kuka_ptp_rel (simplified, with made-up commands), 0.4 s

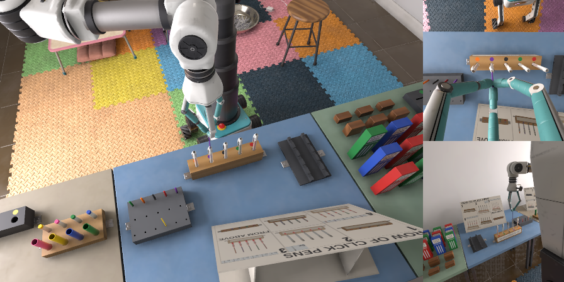R joints 63 64 -69 128 79 -92 10, 458 -266 991, 0 4 -100, 62 78 3, 0, tips 0 -7 200, 5 3 200, -6 3 200. Torso joints 447. Camera 827 -406 1556, -50 20 -84, 43 90 -4

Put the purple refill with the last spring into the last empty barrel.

PTP_REL {A1 -2.21, A2 -0.23, A3 -1.26, A4 -0.70, A5 -2.76, A6 2.10, A7 -0.38}
